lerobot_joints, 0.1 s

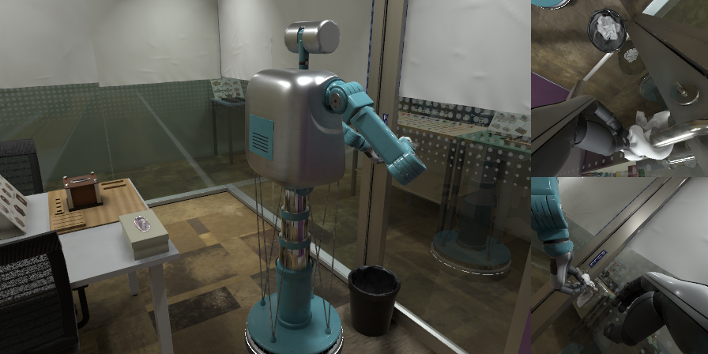R joints 10 53 -35 122 3 -19 44, 456 -161 1042, 54 35 -77, 64 42 64, 30, tips 15 24 124, 24 69 126, 7 70 125. L joints 72 19 -111 91 -2 -50 -55, 566 20 990, 99 -14 4, 2 38 93, 0, tips 13 -42 124, 21 -52 126, 4 -51 125. Torso joints 432. Base. Camera -866 -1213 1517, 48 81 -34, 86 -52 -2
{"right_j1.pos": 9.7, "right_j2.pos": 53.0, "right_j3.pos": -35.4, "right_j4.pos": 122.0, "right_j5.pos": 2.7, "right_j6.pos": -18.7, "right_j7.pos": 44.5, "right_grip.pos": 31, "right_thumb_x.pos": 15.0, "right_thumb_y.pos": 24.5, "right_thumb_z.pos": 124.5, "right_index_x.pos": 24.1, "right_index_y.pos": 69.4, "right_index_z.pos": 125.7, "right_middle_x.pos": 6.8, "right_middle_y.pos": 69.7, "right_middle_z.pos": 125.1, "left_j1.pos": 71.9, "left_j2.pos": 18.5, "left_j3.pos": -111.3, "left_j4.pos": 90.6, "left_j5.pos": -1.9, "left_j6.pos": -50.3, "left_j7.pos": -54.6, "left_grip.pos": 0, "left_thumb_x.pos": 13.4, "left_thumb_y.pos": -42.2, "left_thumb_z.pos": 124.4, "left_index_x.pos": 20.8, "left_index_y.pos": -51.9, "left_index_z.pos": 125.6, "left_middle_x.pos": 4.4, "left_middle_y.pos": -51.0, "left_middle_z.pos": 125.4, "t1.pos": 432.2, "forward.pos": 0.0, "left.pos": 0.0, "turn_left.pos": 0.0}

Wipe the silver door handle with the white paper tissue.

{"right_j1.pos": 9.7, "right_j2.pos": 53.0, "right_j3.pos": -35.5, "right_j4.pos": 122.0, "right_j5.pos": 2.7, "right_j6.pos": -18.7, "right_j7.pos": 44.5, "right_grip.pos": 32, "right_thumb_x.pos": 15.1, "right_thumb_y.pos": 24.3, "right_thumb_z.pos": 124.5, "right_index_x.pos": 24.2, "right_index_y.pos": 69.4, "right_index_z.pos": 125.6, "right_middle_x.pos": 6.8, "right_middle_y.pos": 69.8, "right_middle_z.pos": 125.1, "left_j1.pos": 73.5, "left_j2.pos": 15.2, "left_j3.pos": -113.0, "left_j4.pos": 88.7, "left_j5.pos": 2.9, "left_j6.pos": -55.0, "left_j7.pos": -59.2, "left_grip.pos": 0, "left_thumb_x.pos": 16.5, "left_thumb_y.pos": -56.0, "left_thumb_z.pos": 119.3, "left_index_x.pos": 19.9, "left_index_y.pos": -42.7, "left_index_z.pos": 121.6, "left_middle_x.pos": 4.7, "left_middle_y.pos": -46.6, "left_middle_z.pos": 123.3, "t1.pos": 432.2, "forward.pos": 0.0, "left.pos": 0.1, "turn_left.pos": 0.0}
